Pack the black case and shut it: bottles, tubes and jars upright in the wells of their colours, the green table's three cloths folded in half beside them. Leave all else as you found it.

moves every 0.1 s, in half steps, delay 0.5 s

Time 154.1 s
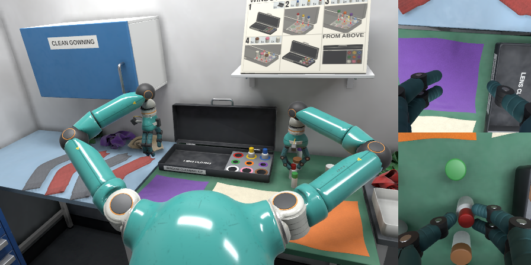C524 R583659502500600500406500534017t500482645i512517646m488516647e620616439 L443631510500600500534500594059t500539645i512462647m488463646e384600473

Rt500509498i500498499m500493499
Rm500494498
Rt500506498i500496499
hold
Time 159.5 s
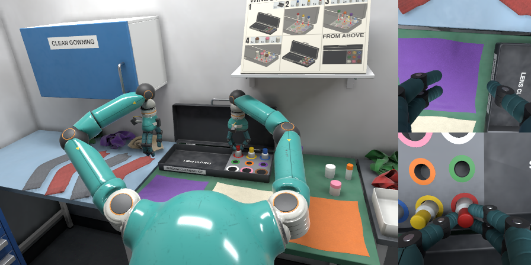C524 R532657545500600500406500534011t500484645i512513646m488512647e568615482 L443631510500600500534500594059t500539645i512462647m488463646e384600473

Rt500499500i500502500m500502500
Rt500498500i500503500m500503500
Rt500497500i500505500m500504500
Rt500494500i500507500m500509500
Rm500507500
Rt500498500
hold
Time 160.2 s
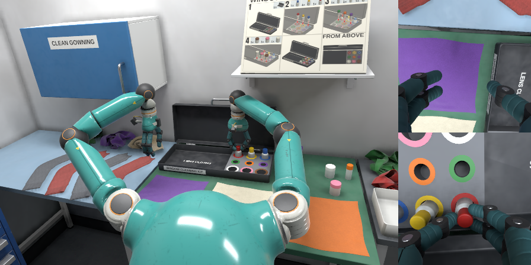C524 R532657545500600500406500534014t500482646i512514646m488514647e568615482 L443631510500600500534500594059t500539645i512462647m488463646e384600473

Ri500501500
hold
hold
R500490500
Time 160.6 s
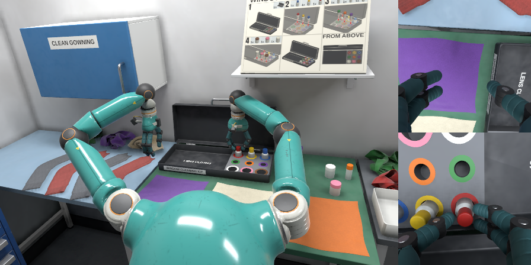C524 R532657545500600500406500534026t500477646i512520646m488521647e568615482 L443631510500600500534500594059t500539645i512462647m488463646e384600473

R503474499t500499500i500501500
R513454495
R526442489t500498500i500502500m500502500
R550458480
R572484474t500498500i500503500m500503500e567490474
R581498473t500498500i500502500e573496472
